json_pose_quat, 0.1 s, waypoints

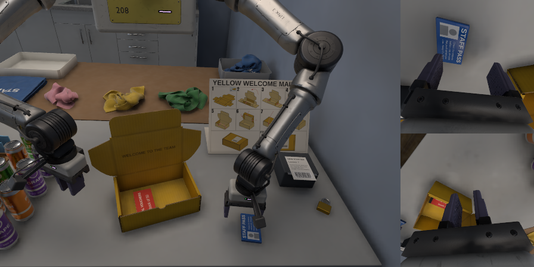R 431 -196 163, 0 0 -100, -54 -84 0, 24. L 485 255 70, 0 0 -100, -20 -98 0, 80. Base. Camera 907 42 664, -80 14 -59, 14 99 6
{"right": {"position": [0.431, -0.196, 0.163], "rotation": [0.000, -0.960, 0.279, 0.002], "gripper": 0.024}, "left": {"position": [0.485, 0.255, 0.070], "rotation": [0.002, 0.995, -0.101, 0.000], "gripper": 0.080}, "base": [0.000, 0.000, 0.000]}

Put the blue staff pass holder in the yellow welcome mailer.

{"right": {"position": [0.432, -0.196, 0.164]}, "left": {"position": [0.497, 0.289, 0.055], "rotation": [0.000, 0.992, -0.127, 0.003]}, "base": [-0.001, 0.000, 0.000]}
